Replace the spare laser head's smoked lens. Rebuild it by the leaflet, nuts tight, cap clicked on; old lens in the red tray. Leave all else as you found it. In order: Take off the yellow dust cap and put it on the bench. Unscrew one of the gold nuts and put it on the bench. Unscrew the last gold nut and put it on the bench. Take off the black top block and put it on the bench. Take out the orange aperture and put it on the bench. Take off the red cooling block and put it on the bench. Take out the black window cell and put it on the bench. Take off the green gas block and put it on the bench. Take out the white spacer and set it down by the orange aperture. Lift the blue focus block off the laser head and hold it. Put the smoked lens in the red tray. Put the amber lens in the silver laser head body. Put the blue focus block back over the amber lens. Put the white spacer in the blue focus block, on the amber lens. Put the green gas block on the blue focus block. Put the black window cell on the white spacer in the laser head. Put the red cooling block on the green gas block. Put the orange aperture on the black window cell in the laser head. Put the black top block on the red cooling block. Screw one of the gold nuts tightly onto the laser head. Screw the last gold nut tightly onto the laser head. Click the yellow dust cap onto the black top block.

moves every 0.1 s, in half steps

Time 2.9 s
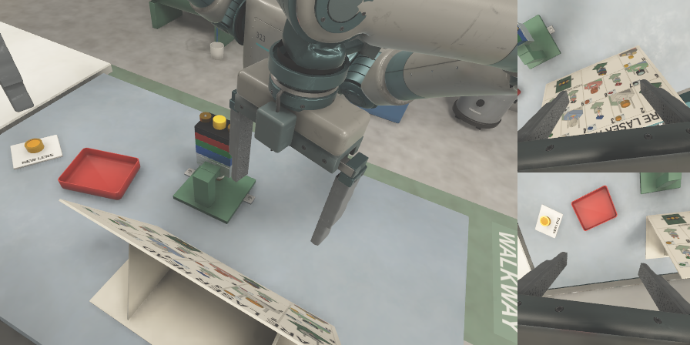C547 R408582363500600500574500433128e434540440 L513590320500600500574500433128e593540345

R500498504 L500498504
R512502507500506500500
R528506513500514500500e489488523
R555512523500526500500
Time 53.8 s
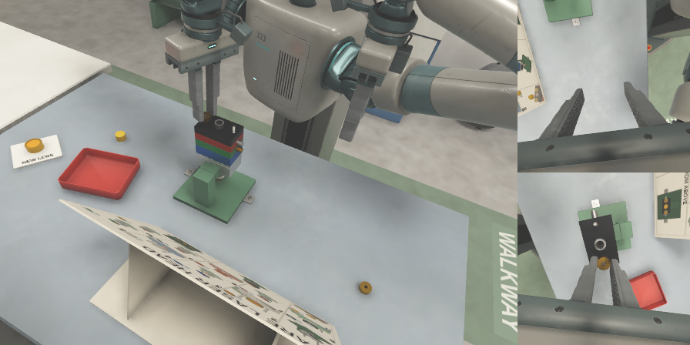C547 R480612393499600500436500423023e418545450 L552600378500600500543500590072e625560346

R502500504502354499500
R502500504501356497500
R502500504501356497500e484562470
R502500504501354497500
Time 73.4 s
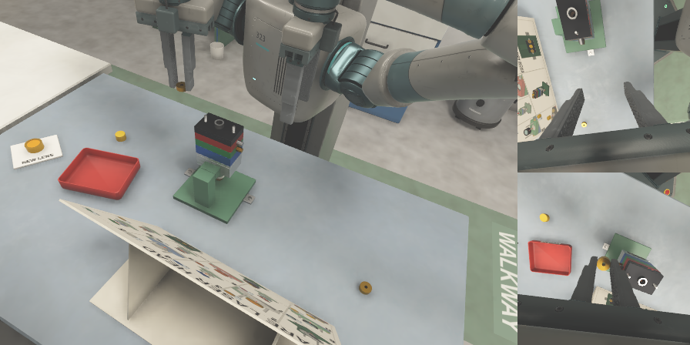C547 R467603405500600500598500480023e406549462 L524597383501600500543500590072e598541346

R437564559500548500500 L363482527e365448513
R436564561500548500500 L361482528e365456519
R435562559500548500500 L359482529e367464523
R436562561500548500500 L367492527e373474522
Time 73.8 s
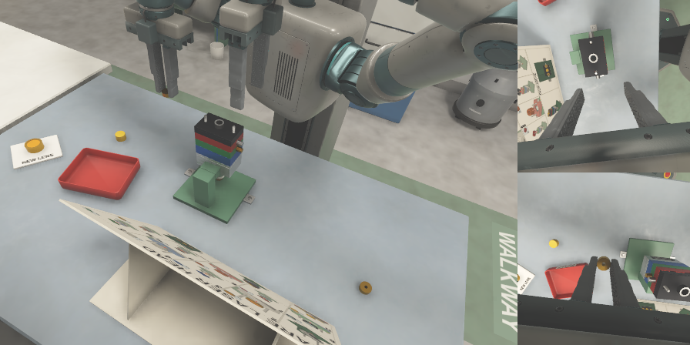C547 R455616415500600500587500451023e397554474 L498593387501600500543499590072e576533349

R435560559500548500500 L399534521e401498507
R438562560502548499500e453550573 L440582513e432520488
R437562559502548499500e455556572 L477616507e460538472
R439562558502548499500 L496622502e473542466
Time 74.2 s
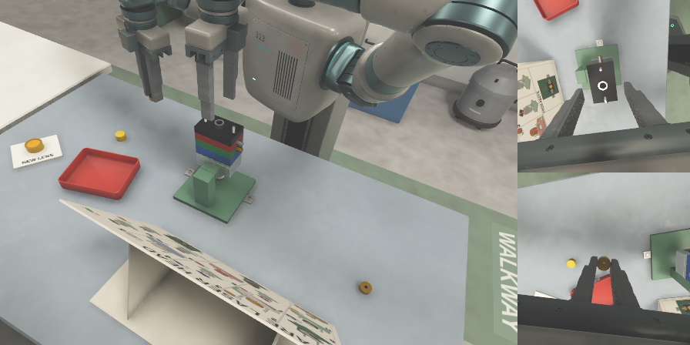C547 R444626425501600500570500429023e389561487 L488606389501600500543500590072e562534349

R438562556501550502500 L503600501501502502500e482538471
R439562558501550502500 L503570501e488528479
R439562558501550502500 L501538502
R439564558500548500500
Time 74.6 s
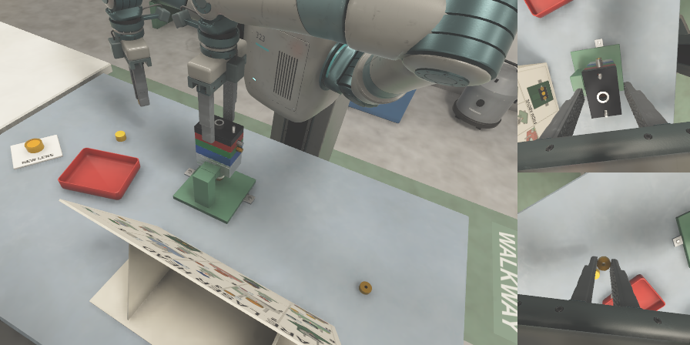C547 R433637434500600500547500412023e384569501 L488618389500600500544500590072e559538345

R442576554500546500500
R448588549500540500500 L503500501
R465600534501528502500e483560543
R482600517e487554515
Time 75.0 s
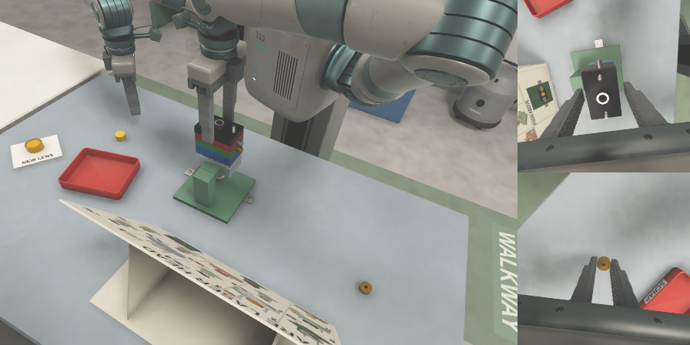C547 R425652441501600500527500404023e381579513 L488619390500600500544500590072e559539345

R494584507e489544501
R501560502e493532494
R503532501498500501500
hold
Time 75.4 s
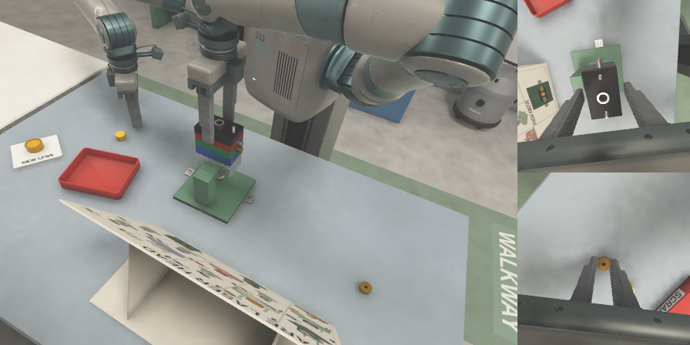C547 R425662442500600500526500403024e379585513 L488619389500600500544500590072e559539345

hold
hold
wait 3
L504498498
L505500497
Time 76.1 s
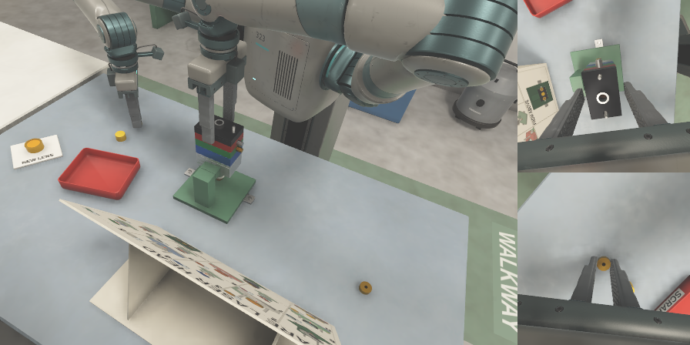C547 R425662442500600500526500403024e379585513 L488619389500600500544500590072e559539345

hold
hold
L503498501
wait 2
R503502501500500500516 L503498501500500500460
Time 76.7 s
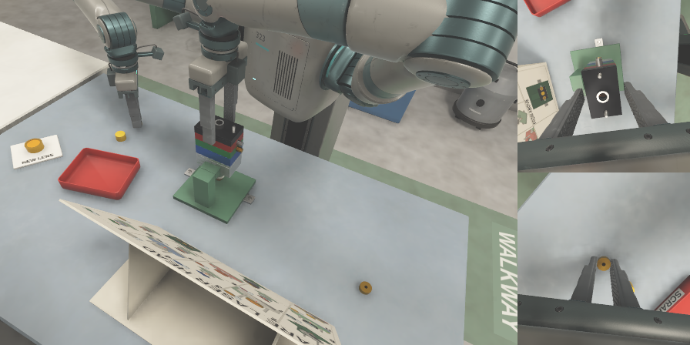C547 R425662442500600500526500403024e379585513 L488619389500600500544500590072e559539345

L503498501500500500460
L503498501501500502460
L503498501500500500490
R503486501 L503488501500500500490
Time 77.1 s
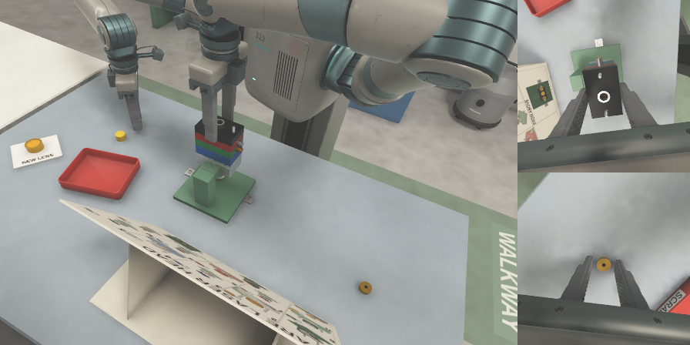C547 R425663442500600500526500403040e379585513 L488619389500600500544500590056e560539345

R502466499 L503468501500500500490
R505436497500502500500 L501436502
R512402492500504500500 L503400501
R524378484500508500516e516430483 L503374501e519458531
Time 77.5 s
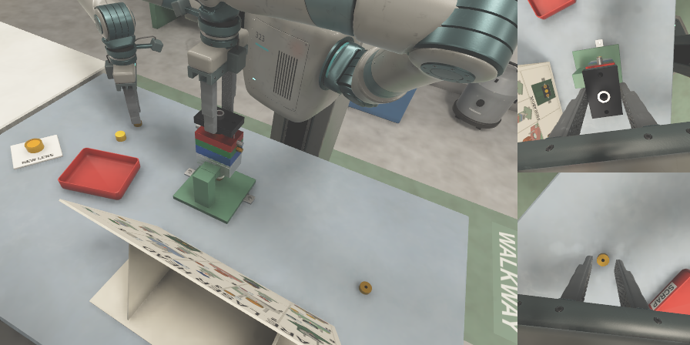C547 R425654441500600500525500403040e380581513 L488611389500600501544499590056e561537346

R535370475500514500500e521418466 L503360501e518454538
R546372465500518500500e526414452 L516384488
R554374459500520500500e532414441 L537430465
R556376456502522499500e535414439 L559490441
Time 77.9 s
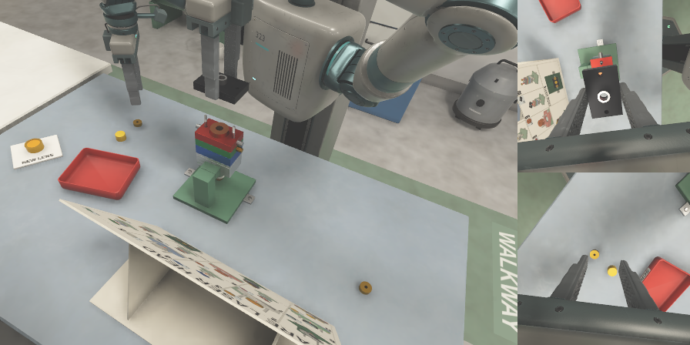C547 R431633437500600500516500401056e384567507 L490591388500600500544500590056e567531351

R560376454502522499500e541414441 L573538426
R560378454502524499500e546416443 L580568422
R562380453500524500500e550416443 L580582422
R566388449500526500500e557418438 L580586422
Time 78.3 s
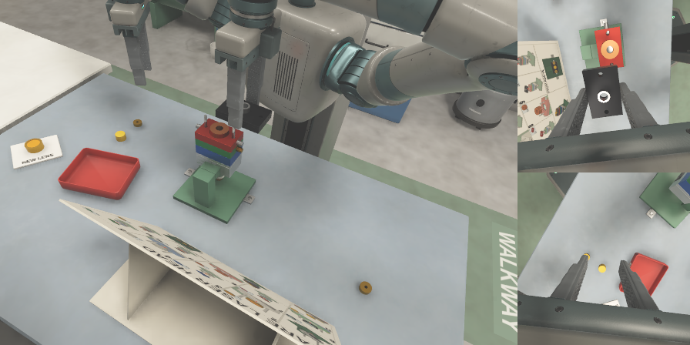C547 R441613429500600501503501400056e392552497 L502600375500600501544500590056e581540343

R574396441498526501500e562420431 L579586423
R584410434500526500500e569426421 L579584423
R592426428500526500500e576432413 L580584425
R600444422500526500500e582440406 L580584425
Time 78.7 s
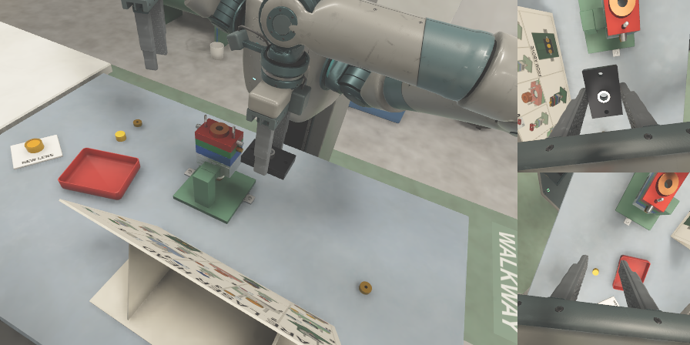C547 R454597418500600501488501401056e403539485 L515614361500600501544499590056e596554337

R605462417498526501500e584448403 L580586425
R608478414497526499500e588458401 L579586423
R609490413497526499500e591466402 L577584424
R609498413499524498500e593476403 L577584424
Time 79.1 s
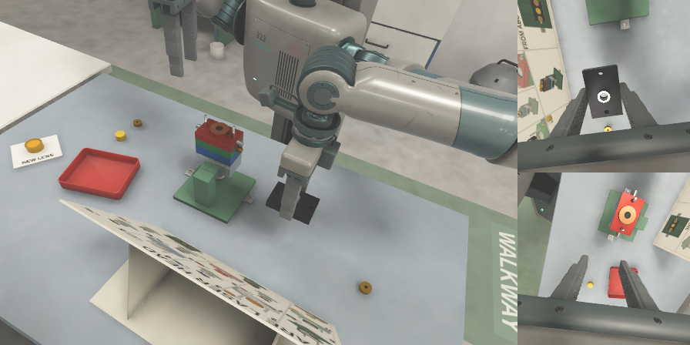C547 R471592403500600501473501404056e418531469 L528629348500600501544499590056e612569335

R608502414499524498500e596482404 L577584424
R590528429497522499500 L574590427
R562570453497520499500 L567598435497498499500
R530606479497516499500 L548604453
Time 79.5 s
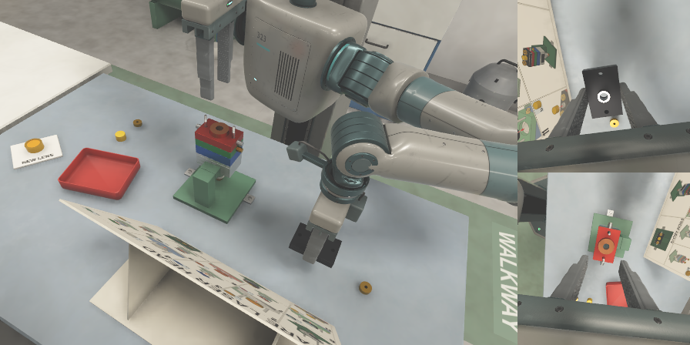C547 R487596390500600501460501408056e432529455 L541645335500600501543499590056e625583337

R506626495e489538463 L527606474
R499614503 L509594491
R500588504 L503572501
R502554504 L501544502
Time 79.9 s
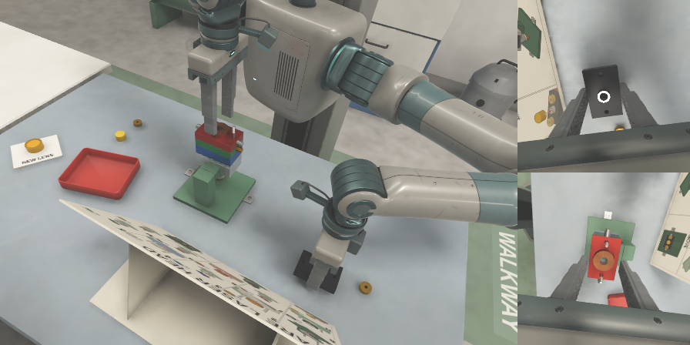C547 R488615389500600500456500410056e430534450 L544661332501600500543500590056e628590338

hold
hold
hold
hold
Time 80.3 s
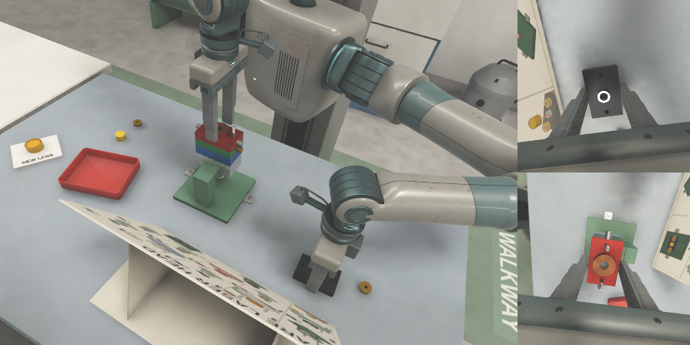C547 R488619389500600500457500410056e429535449 L544664332501600500543500590056e628591338

R499498503500500500460 L499502503501500502516
R499498503500500500460
R500498504500500500461
hold
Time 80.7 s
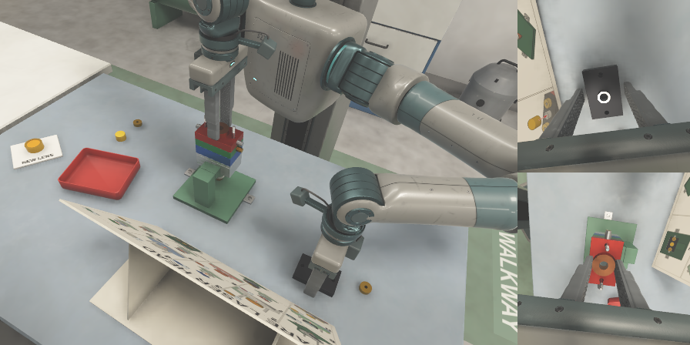C547 R488619389500600500457500410039e429536449 L544664332500600500543500590072e629592338

R499496503 L501494502
R499480503 L501478502
R499458503 L501454502e496482502
R502420504 L500418504e497470504
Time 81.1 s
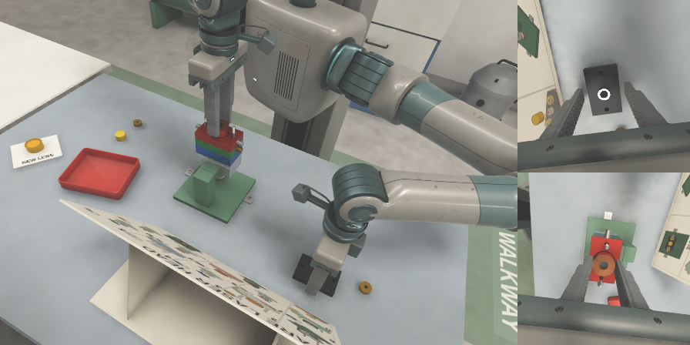C547 R488615389500600500457500410039e429535449 L544660331500600501543500590072e629591338

R500390504 L500386504
R500370504 L500366504
R495376509e522462527 L500358504
R477430531 L499358503499500498500
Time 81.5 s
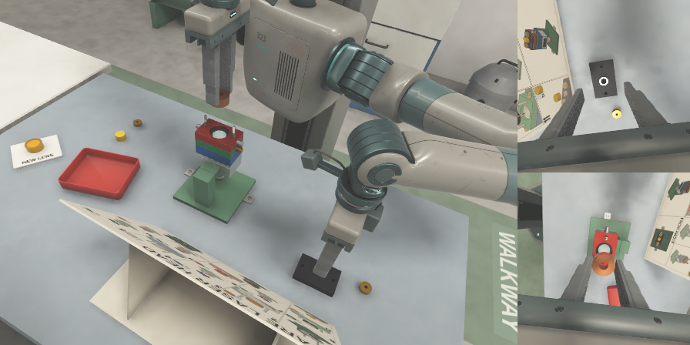C547 R488595390501600500457500410039e432529454 L544639332499600500543500590072e628585339

R456494556 L499358503
R438550576 L498358505e475438503
R431574583 L492358511e470434503
R433584583 L485360520e464428504
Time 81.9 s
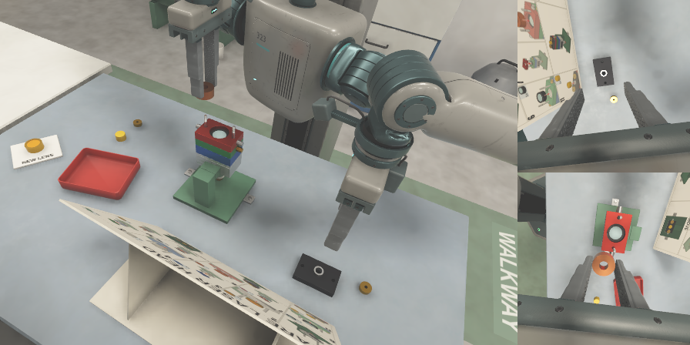C547 R478603401500600500457500410039e423530463 L543616332500600500543500590072e625575340

R435584584 L475366532e455424503
R437584583 L457382549e442418503
R436584584 L439400567e431414504
R435584584 L422426583e422418504
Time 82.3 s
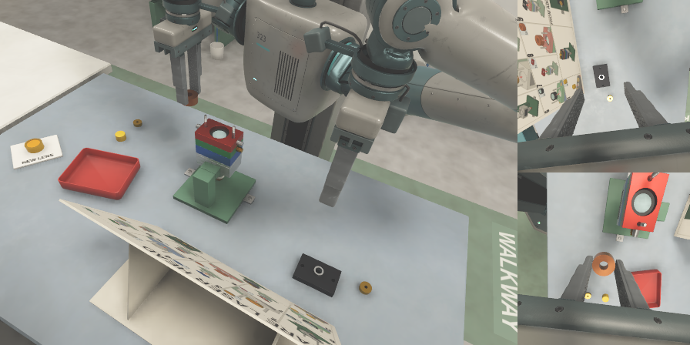C547 R468617414500600500457500410039e410536474 L536597340500600500543500590072e616562340

R433584583 L411450593e418422505
R435584582 L407474599e414430505
R435584582 L405488603e409434508
R435584584 L405496603e406438511
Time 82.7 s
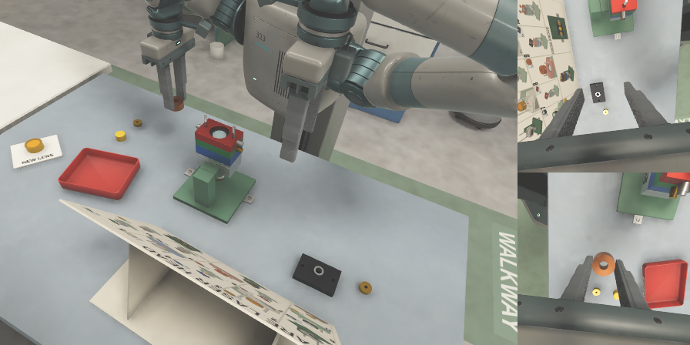C547 R456632427500600500457500410039e399544485 L521592356501600500543500590072e602549341

R436586581 L403498603e400440514
R443592571 L403500603e396442518
R455600559 L402500602e391444523
R473604537 L402500602e388448529
